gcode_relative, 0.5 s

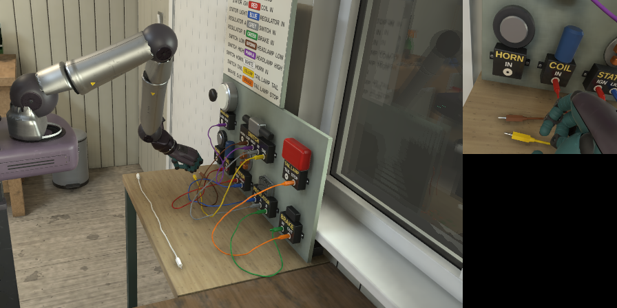R 560 98 50, 23 30 -92, 90 -43 8, 9, tips 17 30 106, 18 64 108, 6 44 74, -10 41 65, -22 39 59. Base. Camera -85 -1220 742, 49 78 -39, 86 -50 7

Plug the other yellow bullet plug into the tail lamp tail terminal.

G91 G1 X1.7 Y2.3 Z-5.6
